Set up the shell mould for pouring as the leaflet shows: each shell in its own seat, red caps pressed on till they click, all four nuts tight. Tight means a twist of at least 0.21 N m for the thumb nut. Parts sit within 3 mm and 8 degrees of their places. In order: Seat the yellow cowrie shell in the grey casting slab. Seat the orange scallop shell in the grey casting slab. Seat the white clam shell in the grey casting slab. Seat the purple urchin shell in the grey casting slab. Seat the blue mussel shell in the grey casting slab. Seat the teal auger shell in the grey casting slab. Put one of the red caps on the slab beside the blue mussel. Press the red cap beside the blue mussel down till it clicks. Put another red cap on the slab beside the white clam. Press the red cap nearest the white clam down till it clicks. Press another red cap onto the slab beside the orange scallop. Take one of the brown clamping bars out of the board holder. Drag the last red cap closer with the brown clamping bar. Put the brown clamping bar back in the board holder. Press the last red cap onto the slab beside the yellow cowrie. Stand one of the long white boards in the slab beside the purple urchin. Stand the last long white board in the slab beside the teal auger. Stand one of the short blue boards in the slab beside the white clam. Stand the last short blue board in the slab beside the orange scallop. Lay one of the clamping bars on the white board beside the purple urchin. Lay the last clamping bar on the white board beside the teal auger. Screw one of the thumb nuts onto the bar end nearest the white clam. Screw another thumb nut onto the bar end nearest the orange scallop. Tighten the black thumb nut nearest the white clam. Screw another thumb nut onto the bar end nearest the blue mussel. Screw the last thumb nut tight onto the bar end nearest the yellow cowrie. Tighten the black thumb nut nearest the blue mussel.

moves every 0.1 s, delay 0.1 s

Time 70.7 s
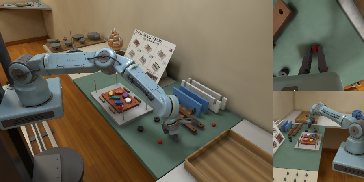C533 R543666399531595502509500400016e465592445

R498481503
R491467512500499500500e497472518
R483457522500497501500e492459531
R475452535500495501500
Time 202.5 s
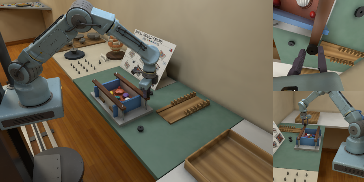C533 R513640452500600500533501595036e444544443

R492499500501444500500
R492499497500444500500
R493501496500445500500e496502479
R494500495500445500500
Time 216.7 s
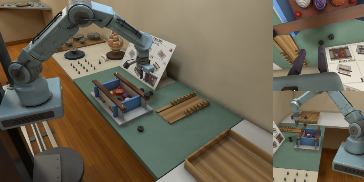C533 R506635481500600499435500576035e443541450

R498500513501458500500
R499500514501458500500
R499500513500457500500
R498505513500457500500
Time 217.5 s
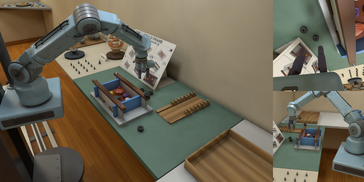C533 R504643493500600499409500459035e449549447

R499523507500477500500
R500512504500488500500
R500505501500495500500
R500501500
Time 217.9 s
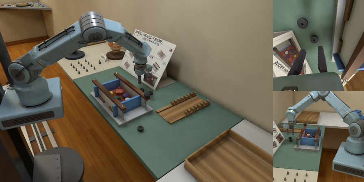C533 R504652496499600500425499434035e453556448

hold
hold
R499511500501501500500
R498522501501502499500
R499528501
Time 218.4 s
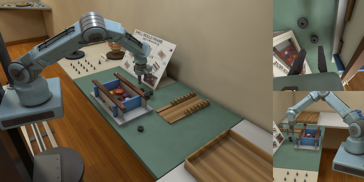C533 R503653496500600500425500434035e454557448

R500526501
R500521500
R500514500
R500507500
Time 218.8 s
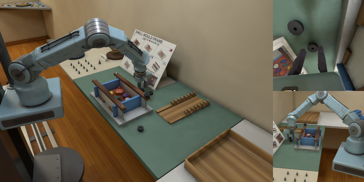C533 R503664496500600500424500435035e457563449

R500502500
hold
R500499500500500500465
hold
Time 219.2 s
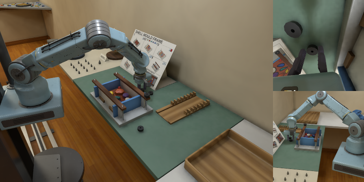C533 R503666496501600500424501434035e457564449

hold
hold
hold
hold
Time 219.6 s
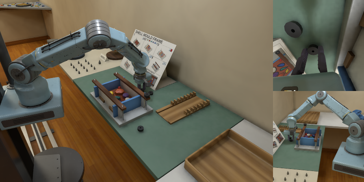C533 R503666496500600500424501434029e457564449

hold
hold
R499491500
R497481501500499500500
R486466504500497500500e487476495
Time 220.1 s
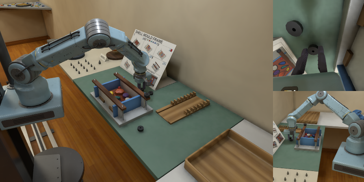C533 R503663496501600500425501434029e457563449

R472456508500494500500e479465494
R455450512500490500500
R444451516499487501500
R440460517499487501500
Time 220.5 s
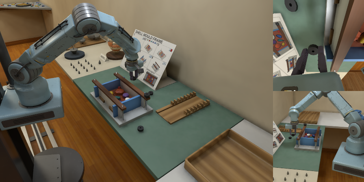C533 R489644500501600501433501426029e448548447

R443471516500488501500
R457484512500490501500
R473495508500494501500
R487500504500497501500
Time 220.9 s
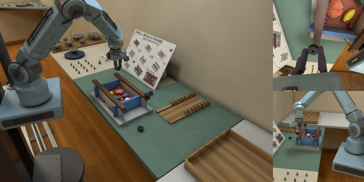C533 R467633506500600500446500416029e435533449

R496500501
hold
hold
R500501500
R500503501
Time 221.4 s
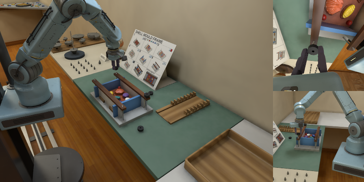C533 R465633507500600500447500415029e434532449

R501505501
R501505501
R500505500
R500505500
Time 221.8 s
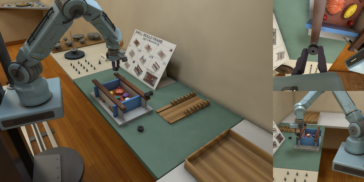C533 R466635507500600500447500415029e435533450

R500505501
R500505501
R500505500
R500505500
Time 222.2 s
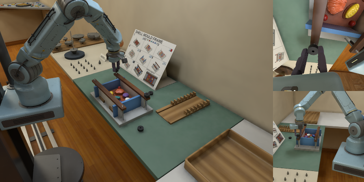C533 R466637507500600500447500415029e436534450

R500506500500499500500
R500505500
R500503500e504503499
R500502501e503503499
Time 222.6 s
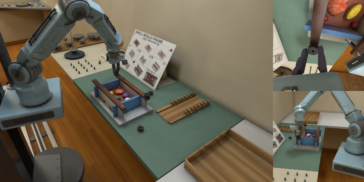C533 R466639507500600500448500415029e437535451

Re502502500
hold
hold
R498502503500522500500e491491516
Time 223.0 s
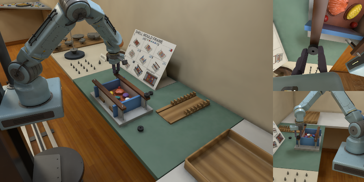C533 R466640507500600500447500415029e438536450

R495501504500545500500
R496501506500553500500
R497501507500553500500
R498501508500555500500
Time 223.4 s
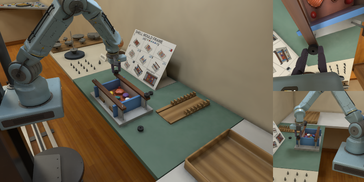C533 R464639509500600500408500462029e433531457

R500501508500556500500
R501502508500556500500
R503502508500556500500
R504502507500556500500
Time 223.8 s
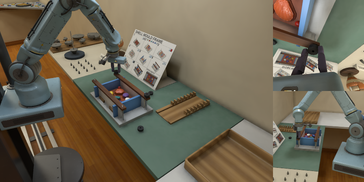C533 R464639512500600500410500544029e429529466

R506502506500556500500
R507502505500556500500e497500515
R508502504500556500500
R508502502500556500500
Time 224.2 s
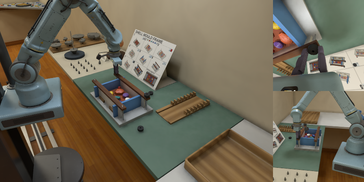C533 R466639514500600500472500596029e426528474

R508502500500557500500
R508502498500556500500
R507502497500556500500
R506503495500556500500
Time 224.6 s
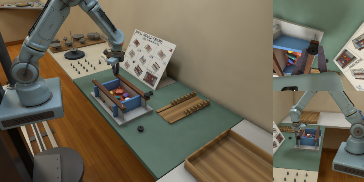C533 R469639513500600500553500585029e424528481

R505503494499557500500
R503503493499557500500
R502503492500556500500
R500503492500557501500e494502512
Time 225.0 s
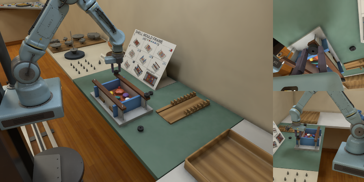C533 R471639511500600500599499516029e420528487

R498503492499557501500e493502513
R496503493499557501500e492502516
R495504493499557501500e491502518
R493504495499556501500e490503519
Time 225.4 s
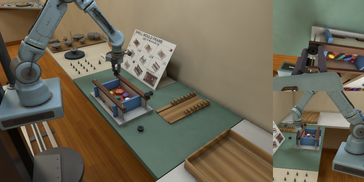C533 R471639508501600501577500437029e417528493

R492504496499555501510e489504519
R494504498499538501507
R497502500
hold
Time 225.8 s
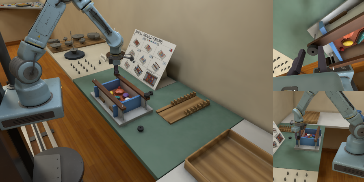C533 R469640507500600500523500403036e413529500

R500500500500499500500
R503501500500481500500
R506502501500459500500
R507502503501446500500
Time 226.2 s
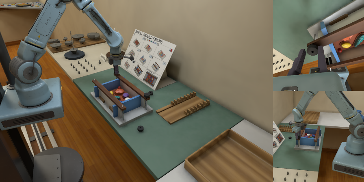C533 R469640507500600500542500409036e413529499

R506500505501444500500
R505499506501445499500
R504500508501445499500e511499483
R502500508500445500500e511500483
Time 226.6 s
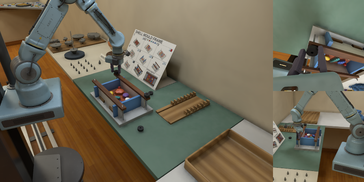C533 R471641509501600500596500471036e418529493

R500499508500445500500
R498499508500445500500
R496500507500445500500
R495500506500444500500
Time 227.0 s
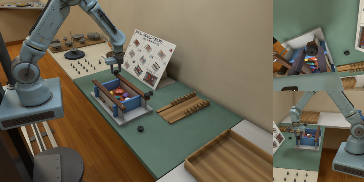C533 R471640513500600500585500552036e422529486

R494500505500444500500
R493500503500445500500
R492500502500444500500
R492500500500445500500e508500481
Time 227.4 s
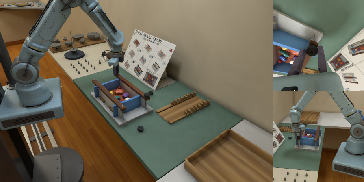C533 R468641514500600500517500598036e425528480

R492500498500445500500
R493500497500444500500
R492500496500444500500
R494500494500445500500
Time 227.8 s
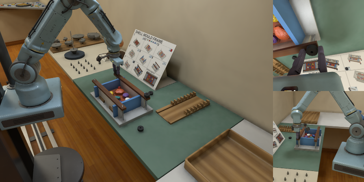C533 R465641514500600500438501578036e428529473

R496500492500445500500
R497500492500444501500
R499500492500444501500
R501500492500445500500
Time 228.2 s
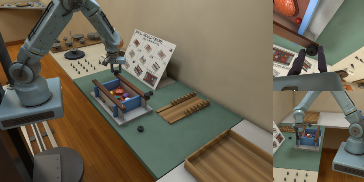C533 R463641510500600500400500506036e431530465

R503500492500446500500e510508478
R505500494500447500500e511510478
R507500496500449500500e512512479
R505500498500461500464e511511484
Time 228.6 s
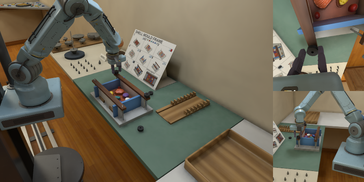C533 R465641508500600500427500431036e435533456

R503500499500481500500
hold
hold
hold
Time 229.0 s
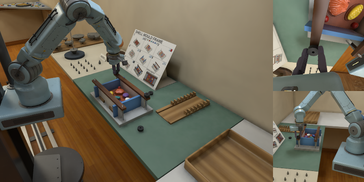C533 R466641507500600500448500415027e438536451

hold
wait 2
R497500502500523500500e492491514
R496501504500545500500
R496501505501553500500
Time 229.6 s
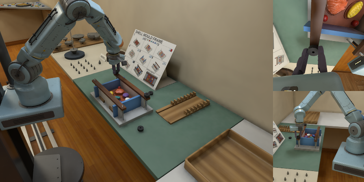C533 R465641507500600500437500423027e436534454

R497501506501553500500
R498501507500554500500
R500501508500555500500
R501501508500556500500
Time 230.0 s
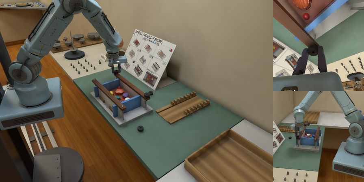C533 R464641510500600500400500492027e432530462

R503501507500556500500
R504501506500557500500
R505501506500556500500
R507501504500556500500
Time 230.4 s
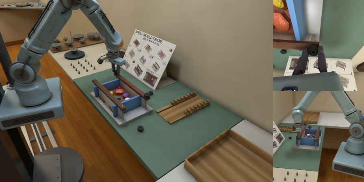C533 R465640512500600500428500569027e428528471

R507502503500555500500
R508502501500555500500
R508502500500556500500
R507502498500556500500
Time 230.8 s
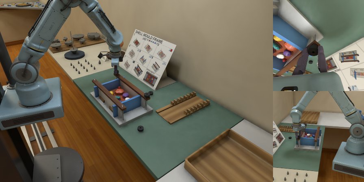C533 R467640514500600500504500600027e425528479

R507502497500556500500
R506502495500556500500
R505502494499556500500
R503502493499556501500e495502512
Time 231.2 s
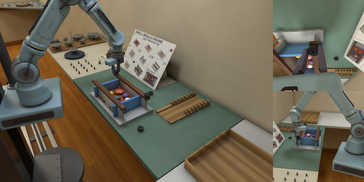C533 R470640513500600500578499563027e422528486

R502503493499556501500
R500503492499556501500
R498503492499556501500
R496503493499556501500
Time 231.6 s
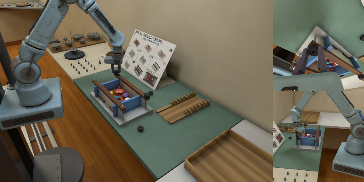C533 R471640510501600500599499484027e419528491

R495503494499556501500
R494503495499556502500
R493504496499554502510
R494504497500537501508
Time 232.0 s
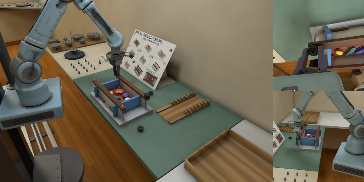C533 R470640507501600500553500415027e414529499

R497503499500514501500
hold
R500500501500499500500
R503500500500481500500e506497490
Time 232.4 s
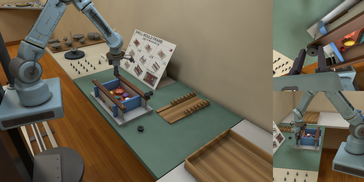C533 R468641507500600500523500403035e412530503

R506500500500458500500
R508499502501446500500
R506499505501444500500
R505500507500444499500
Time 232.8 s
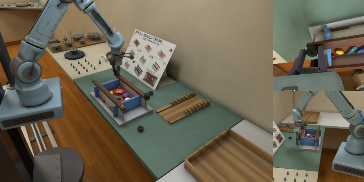C533 R470641507500600500568500427035e416529497

R504500508500444499500
R501499508500445500500
R500499507500445500500e510500482
R498500508501444500500e510500482
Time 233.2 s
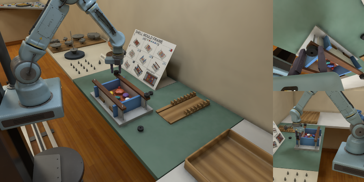C533 R472641510501600500600499502035e420529491

R497500507501444500500e508500485
R495500507500445500500e507500487
R494500505500445500500e507500486
R492500503500445500500e506499485
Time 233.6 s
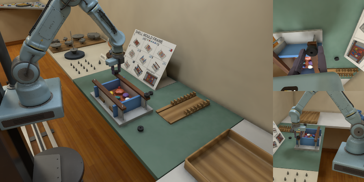C533 R470641514500600500565500576035e424529484

R492500502500444500500
R492499500500445500500
R492500498500445500500
R492500497500445500500
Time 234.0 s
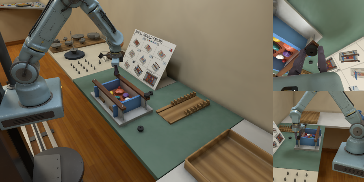C533 R467641514500600500485500599035e426528477

R493500496500444500500
R495500494500444500500
R496500492500444500500
R497500492500445500500e509504477
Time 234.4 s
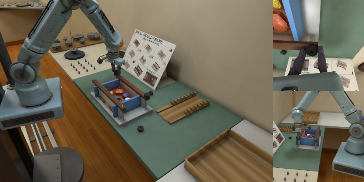C533 R464641513500600500416500555035e429529470

R499500492500446500500
R501500492500445500500
R502500492500446500500
R504500494500447500500
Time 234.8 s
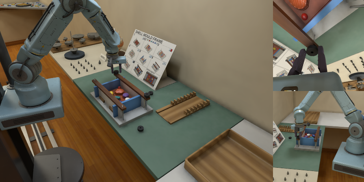C533 R463641509500600500403500475035e432531461

R507500496500449501500
R506500498500462501465
R503500499500481500500
hold
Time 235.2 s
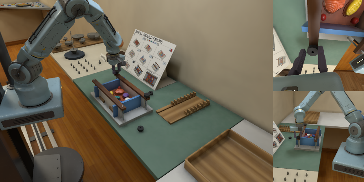C533 R465641507500600500444500417033e436534454

hold
hold
R500500500
hold
hold
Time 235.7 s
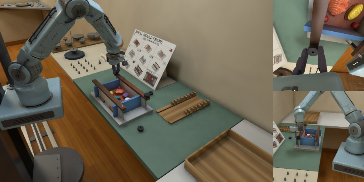C533 R466641507500600500448500415028e436534454

R498501502501523500500
R496501504501545500500
R496501506500553500500e492493515
R497501506500553500500
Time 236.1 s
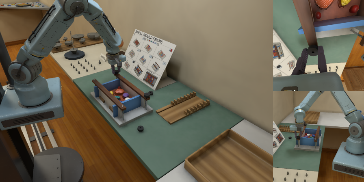C533 R464641508500600500417500445028e435532457

R499501507500554500500
R500501507500555500500
R502501507500556500500
R503501507500556500500
